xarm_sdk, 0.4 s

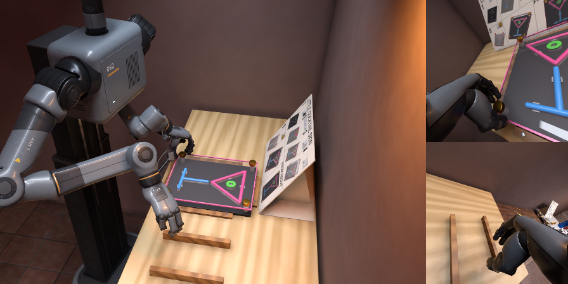R 402 -260 142, 0 2 -100, 83 -56 -1, 38, tips 17 19 123, 26 74 124, 6 74 125, -13 40 66. L 240 155 58, 0 -1 -100, -55 -84 1, 38, tips 17 -19 124, 26 -74 125, 6 -74 125, -13 -41 67. Base. Camera 798 -937 1006, -29 75 -59, 93 37 1
right.set_servo_cartesian([401.8, -260.4, 142.2, -179.4, -0.8, 56.1])
right.set_gripper_position(341)
right.move_thumb(16.8, 19.1, 123.4)
right.move_index(26.0, 74.3, 124.2)
right.move_middle(5.6, 73.9, 124.6)
right.move_ring(-13.1, 40.3, 66.3)
left.set_servo_cartesian([240.1, 155.1, 58.1, 179.6, 0.0, -33.3])
left.set_gripper_position(340)
left.move_thumb(17.0, -19.0, 123.9)
left.move_index(26.0, -74.0, 124.6)
left.move_middle(5.6, -73.8, 124.7)
left.move_ring(-13.1, -40.5, 66.6)
base.move(0.0, 0.0, 0.0)

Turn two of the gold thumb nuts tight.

right.set_servo_cartesian([401.7, -260.4, 142.2, -179.4, -0.8, 56.1])
right.set_gripper_position(335)
right.move_thumb(16.9, 19.2, 123.4)
right.move_middle(5.6, 73.6, 124.5)
right.move_ring(-13.3, 40.7, 66.1)
left.set_servo_cartesian([239.4, 154.7, 77.5, 179.6, 0.0, -33.2])
left.set_gripper_position(341)
left.move_thumb(17.2, -19.1, 123.9)
left.move_index(26.2, -74.1, 124.6)
left.move_middle(5.6, -73.7, 124.7)
left.move_ring(-13.2, -40.5, 67.0)
